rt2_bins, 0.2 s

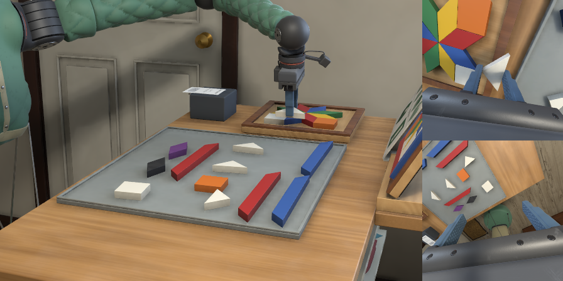R 774 -78 448, 0 0 -100, 0 -100 0, 110. L 757 546 81, -6 15 -99, 35 -92 -16, 39. Camera 1659 -901 508, -60 74 -29, 77 63 0

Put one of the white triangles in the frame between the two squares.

0 128 128 128 128 128 128 0 125 154 125 132 130 125 188
